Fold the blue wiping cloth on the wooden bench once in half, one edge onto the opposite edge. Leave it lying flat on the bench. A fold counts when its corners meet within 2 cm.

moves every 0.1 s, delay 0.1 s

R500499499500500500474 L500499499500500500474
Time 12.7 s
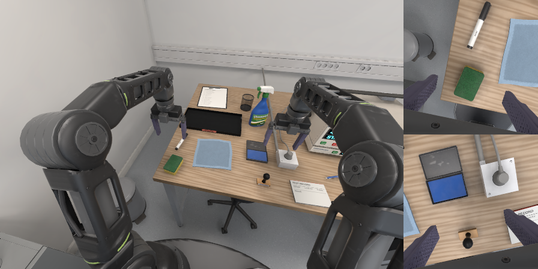C544 R585627363500600500598500480110e571550280 L466624374500600500598500480110e448545292

R490502499500492500500 L507502497500507500500
R474505499500479500460 L518507494500519500460
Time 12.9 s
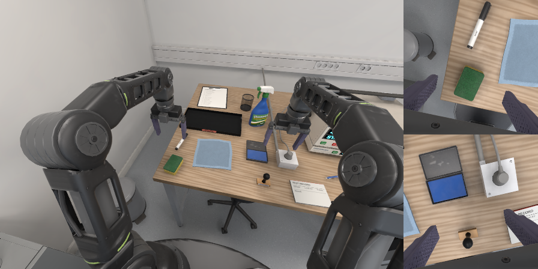C544 R584627363500600500598500482110e571550280 L466624374500600500598500479110e448545292

R457509500500465500460 L529514491500530500460
R445514500500455500460 L537520488500539500460
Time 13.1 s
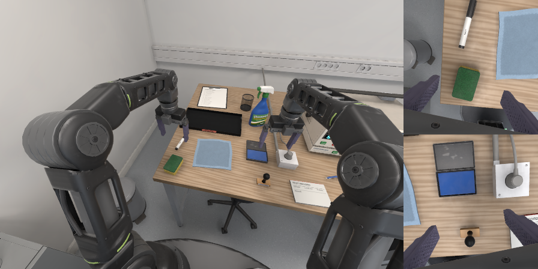C544 R577629363500600500600500503105e570549279 L471627372500600500592500462099e449545292

R440519500500450500460 L539526488501544500460
R440523499500449500460 L537530489501545500460
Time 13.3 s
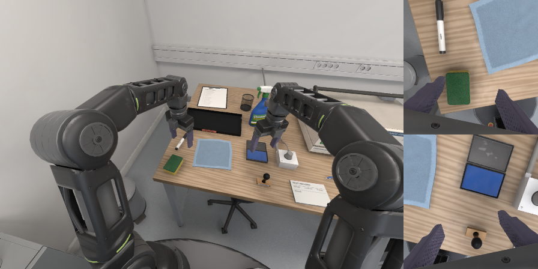C544 R564632363500600500592500539087e568549279 L480632370500600500575500434081e450545293

R442528499500449500460 L532535490500545499460
R445533500500448501460 L527539491500545499460
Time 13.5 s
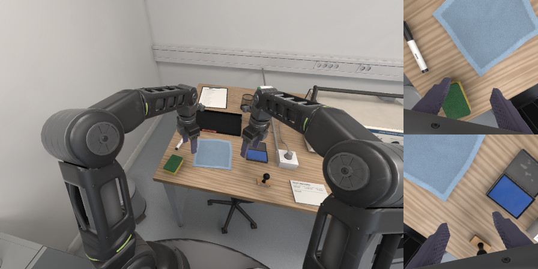C544 R551638363501600500570500571069e565549281 L488639368500600500548500412063e452546295

R455538500500454501462 L521540493500540500467
R466541499501463501500 L514539495500533500500
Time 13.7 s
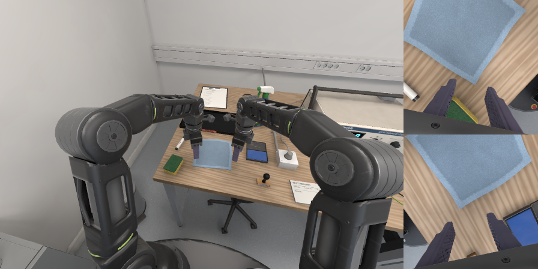C544 R539646363500600499538501593051e562551285 L493648366500600500517500401045e455547298

R479539499501476501500 L508534497500521499500
R489533499501490500500 L503526498501509499500
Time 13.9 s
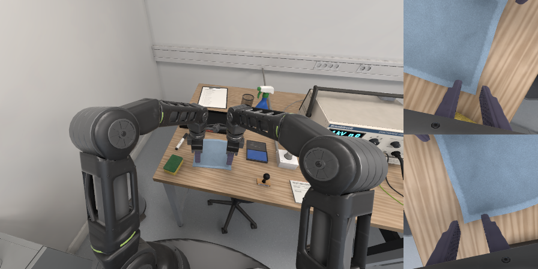C544 R533656362500600500513500599033e560554288 L496657366500600499494499400027e456549301

R496521499 L501516498
hold
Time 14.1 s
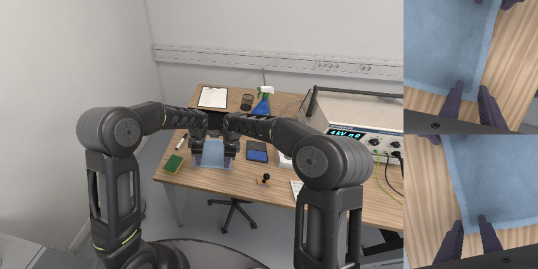C544 R531662362500600500509500600026e559556291 L497662365500600500490500401026e457551303

R501500499 L500500499
hold
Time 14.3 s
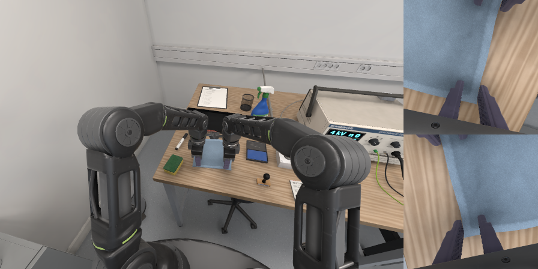C544 R531663362500600500509500600026e559557292 L496663365500600500490500400026e458551304

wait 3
R500498498 L500498499
hold
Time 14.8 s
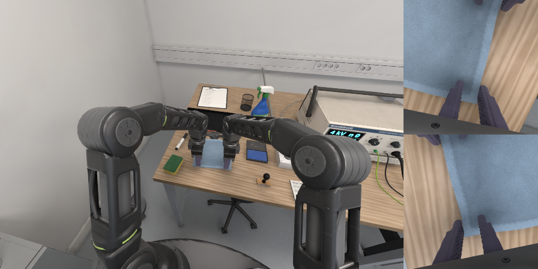C544 R531663362500600500509500600026e559557292 L496663366500600500490500400026e458551304

hold
hold
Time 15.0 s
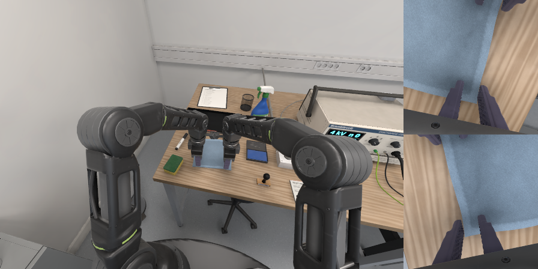C544 R531663362500600500509500600026e559557292 L496663365500600500490500400026e457551304

L501500499
R500501500 L501502498
R499504500499500500500 L500503498
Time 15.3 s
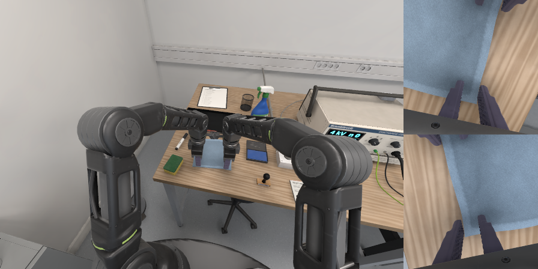C544 R531663362500600500509500600026e559557292 L497663365500600500490500400026e458551304

R498505500 L499504498
R498505500 L499505498
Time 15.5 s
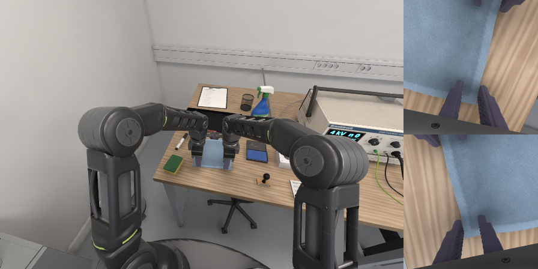C544 R531664363500600499509501600026e559557292 L497664365500600500490500400026e458551304

R499505499 L500505499
R501505499 L501505499
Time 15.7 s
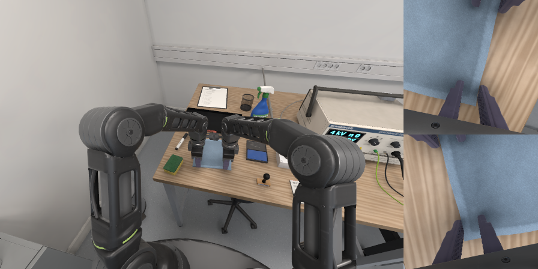C544 R530665363500600499509501600026e558558293 L496665365500600500490500400026e458551304

R501505499 L500505499
R500505499 L500505499
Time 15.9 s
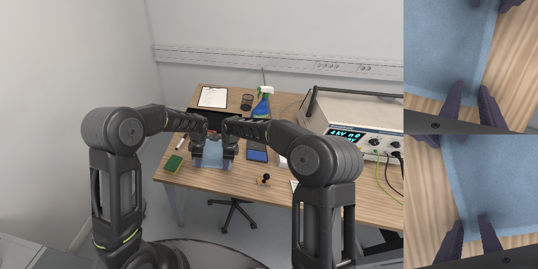C544 R530667363500600499509501600026e558559294 L497667365500600500490500400026e458552305

R500505499 L500505499
R500499499 L500499499
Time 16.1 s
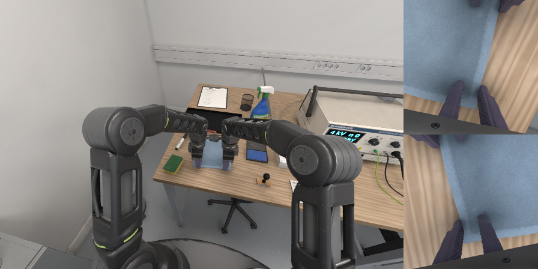C544 R530667363500600500509500600026e558559294 L497668365500600500490500400026e458552306

hold
hold
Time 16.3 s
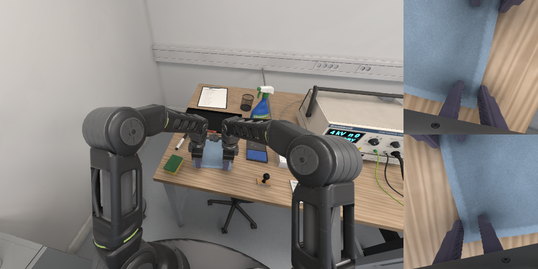C544 R530667363500600500509500600026e558559294 L497667365500600500490500400026e458552306

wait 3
R500501499500500501495 L500501499500500501495
R500502500 L500502500
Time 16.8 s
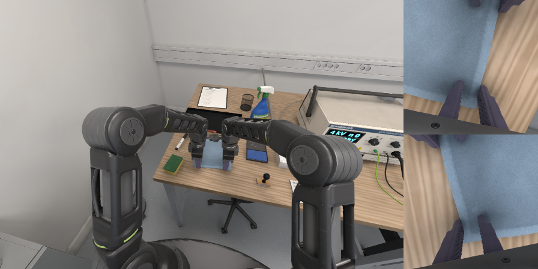C544 R530667363500600499509501600026e558559294 L497667365500600500490500400026e458552306

R500502503500500500500 L500502503
R501502506 L500502506500499500495
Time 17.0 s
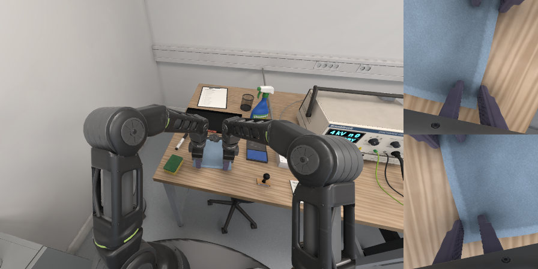C544 R530667363499600499509501600026e558559294 L497668365500600500490500400021e459552306

R501502504500500500495
L500502501500500500495
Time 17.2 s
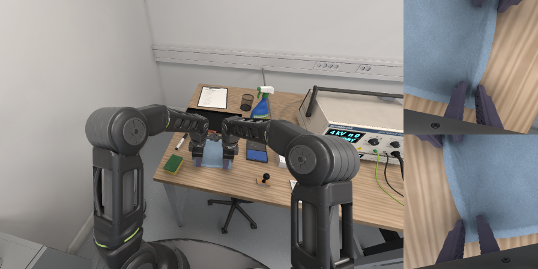C544 R530667364500600499509501600021e558560295 L497668367500600500491500400017e459553307

R500502499500500500495
L500502500500500500497
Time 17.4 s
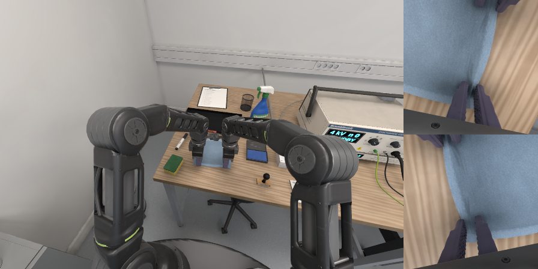C544 R530667365500600500509500600017e558560295 L497668367500600500491500400012e459553307

R500502499500500500497
L500502499500500500497
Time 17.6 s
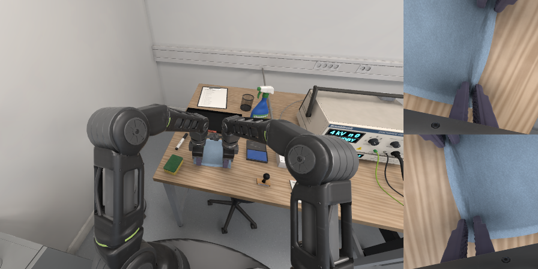C544 R530667365500600500509500600012e558560295 L497668367500600500491500400009e459553307

R501502498499500500497
L499502499500500500497
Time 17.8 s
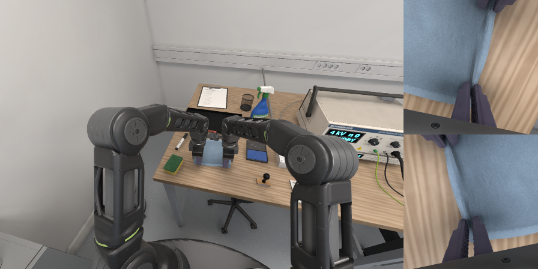C544 R530667365499600500509500600010e558560295 L497668367500600500491500400004e459553307

R501502498500500500497
hold
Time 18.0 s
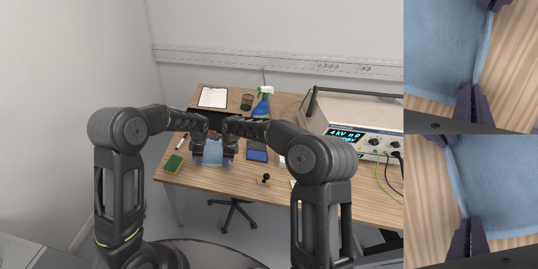C544 R530667365499600500509500600005e558560295 L497668367500600500491500400003e459553307

hold
hold
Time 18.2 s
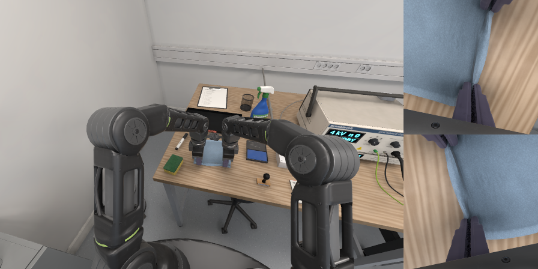C544 R530667365499600500509500600003e558560295 L497668367500600500491500400003e459553307

L499502499500500500505
R501502498499500499505
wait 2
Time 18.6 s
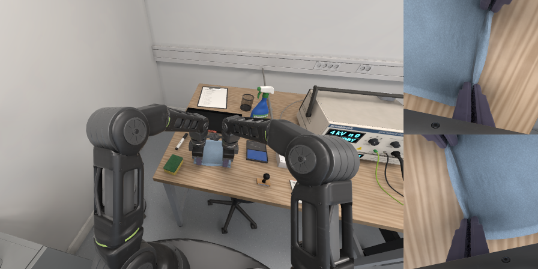C544 R530667365499600500509500600003e558560295 L497668367500600500491500400003e459553307

hold
hold
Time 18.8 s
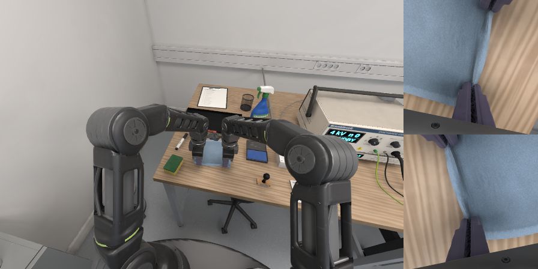C544 R530667365500600500509500600004e558560295 L497668367500600500491500400004e459553307

hold
R502493500500500500500 L500492501
R502483504501500499500 L500483505
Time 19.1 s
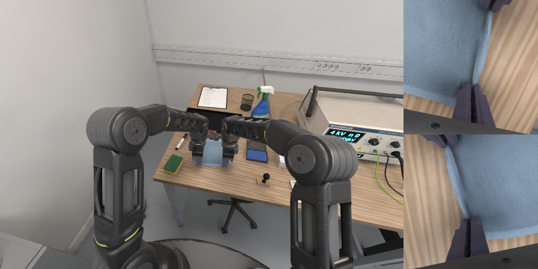C544 R530667365500600500509500600004e558560295 L497668367500600500491500400004e459553307

R502476511502500499500 L501476511502500500500
R503475518503500499500 L502474518504500500500
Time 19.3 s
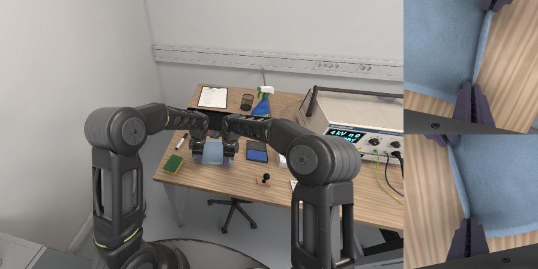C544 R530664366500600500509500600004e558559294 L497664368500600500491500400004e459553306

R504478525505500499500 L503477526505500500500
R504483531506500499500 L504483532505500500500
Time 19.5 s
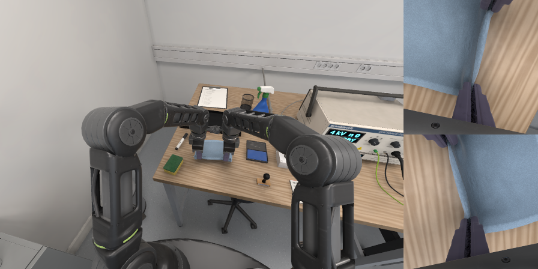C544 R531658370500600502509498600004e558559294 L497658372500600503491503400004e458552305

R505491535506500499500 L504491536506500499500
R505499535507500499500 L504499536507500499500
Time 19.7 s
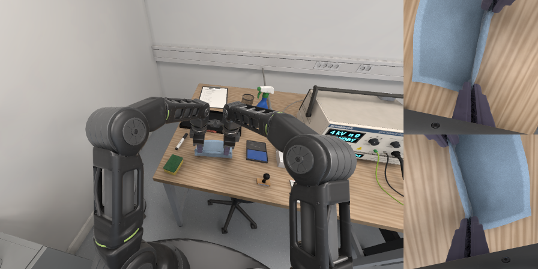C544 R531654377501600506509494599004e557561296 L498654380500600506491506401004e460553307

R504507531507500500500 L504507532506500499500
R504512526505500500500 L503512527505500500500
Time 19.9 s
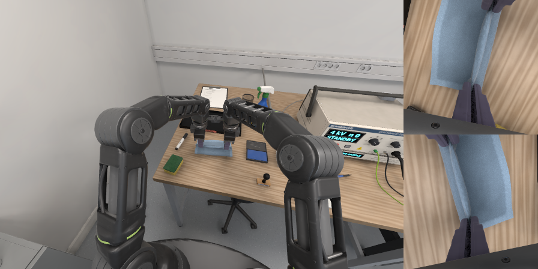C544 R532654385501599511509489599004e556564299 L499654388501599511491511401003e461556310

R503516518504500499500 L502516519505500500500
R501517511 L501517512
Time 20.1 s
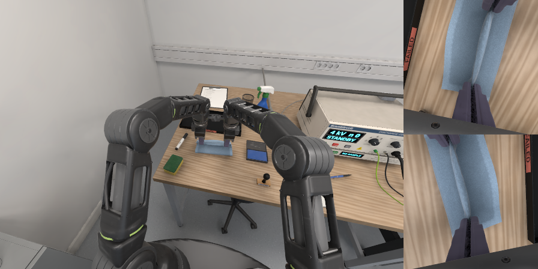C544 R533657391501599514509486599004e555568302 L500657394501599514491514401003e463559313

R501514505502500500500 L500514505
R501511502 L500511502501500500500
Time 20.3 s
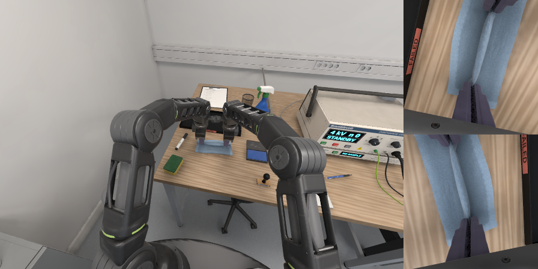C544 R533661393502599516509484598004e554571304 L500661397501599516491516402003e464561315

R501506500 L501506500
hold
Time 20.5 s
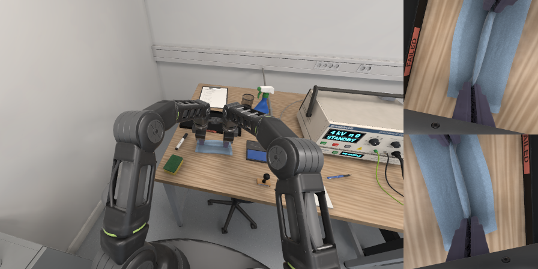C544 R533664394501599517509483598004e554572304 L500663398502599517491517402003e464562316

hold
hold
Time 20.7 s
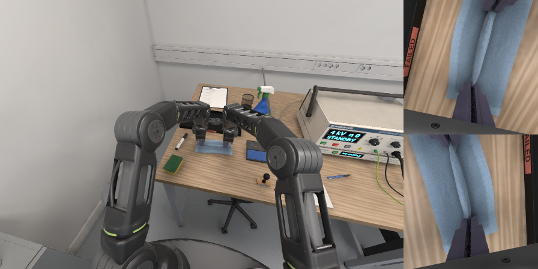C544 R533664394501599517509483598004e554572305 L500664398502599517491517402003e465563316

hold
R500500499501500500510 L500499499500500500510
hold
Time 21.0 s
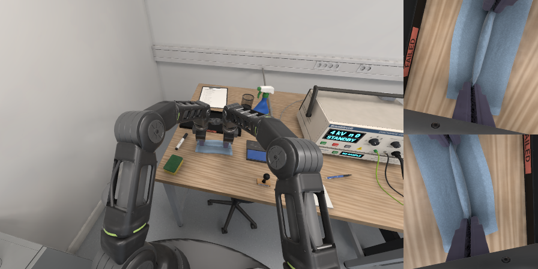C544 R533664394501599517509483598004e554572305 L500664398502599517491517402003e465563316

hold
hold
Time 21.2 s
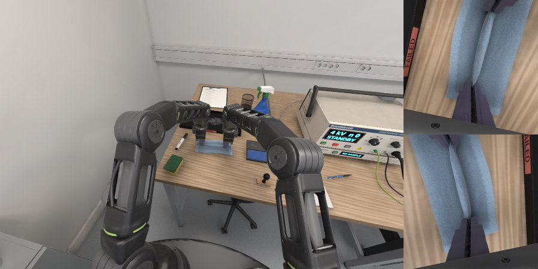C544 R533664394501598517509483598004e555572304 L500664398502599516491517402004e465563316

hold
hold
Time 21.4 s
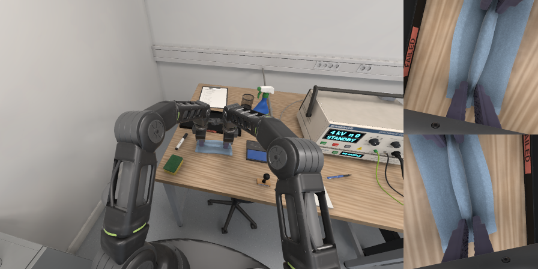C544 R533664394501598517509483598014e555572304 L500664398502599516491517402013e465563316

R500499500500500500504 L500499500501500500504
R501498506503500499500 L501498507504500500500
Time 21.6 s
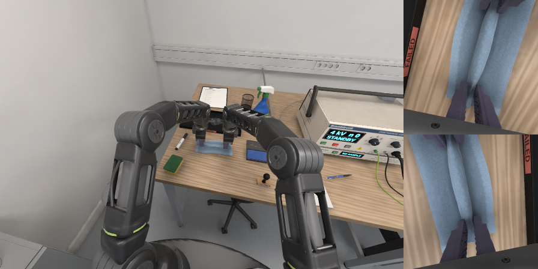C544 R533664394501598517509483598017e555572304 L500664398502599517491517402017e465563316

R502497513506500499504 L502497514506500499504
R502494517507500499500 L502495516507500499500
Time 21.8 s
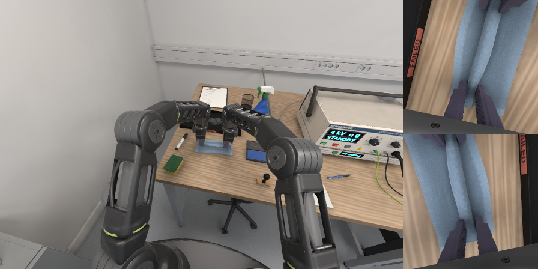C544 R534664397502598520509480597021e554572305 L500664400502598520491520403021e465562316

R502491517507500499508 L502491517507500499508
R501483514506500499500 L502482514505500499500
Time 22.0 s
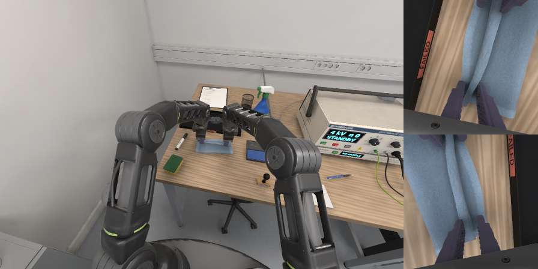C544 R534662402503596526509473596030e554572305 L501662405503596526491527404030e465563316

R501474508503500500510 L501475507502500500510
R500468496497500501500 L500468496497500501500
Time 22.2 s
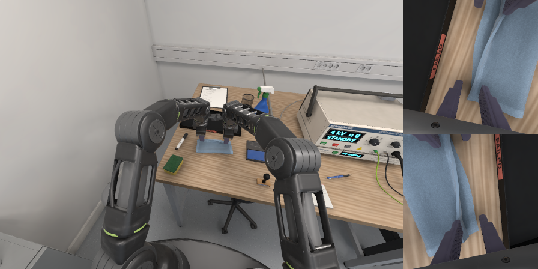C544 R534659403503596529509471595034e553572304 L501658407503596528491528404034e465562316

R498466484491500501509 L499465484492500501509
R497468471488500501500 L497468471488500501500
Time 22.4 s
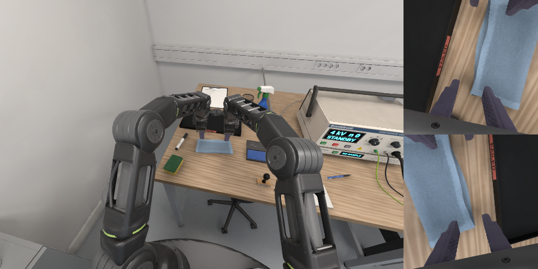C544 R534651402503597525509475596044e554571304 L501651405502597524491525403044e465561315

R496473462487500501504 L495474462487500502504
R496481460488500501500 L496481460488500502500
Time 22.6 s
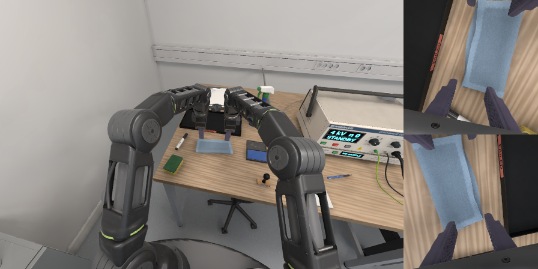C544 R534645395502599516509484598051e554570303 L500645398502599515491515402051e464559313

R496489465490500501500 L497489465490500501500
R498495479494500501500 L498496479494500500500
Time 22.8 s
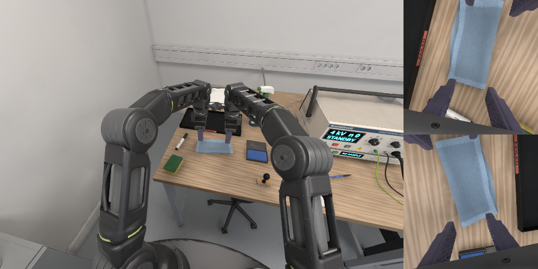C544 R532641386501600506509494599052e555566300 L499641389501600506491506401051e462556310

R500499492
L500500498
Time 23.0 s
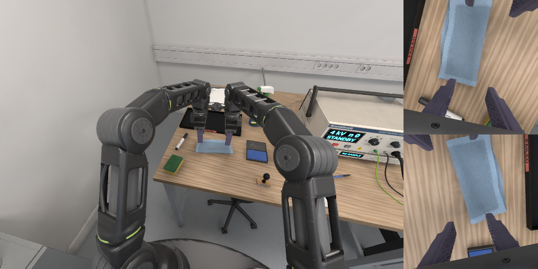C544 R532640384501600504509495599052e555565300 L499640387501600504491504401051e461556310

hold
hold
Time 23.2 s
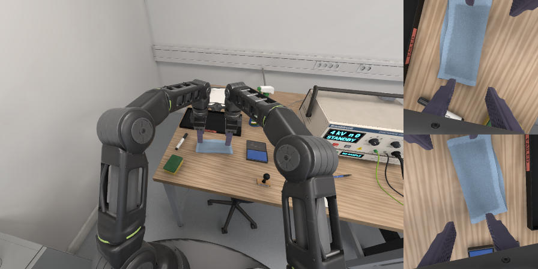C544 R532641384501600504509496599052e555565300 L499640387501600504491504401051e461556310

hold
hold
R500500498
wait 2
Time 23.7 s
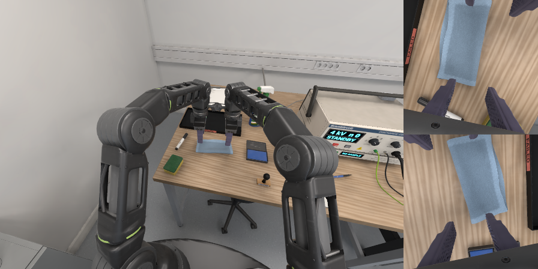C544 R532641384501600504509496599052e555565300 L499640387501600504491504401051e461556310

R500499499
hold
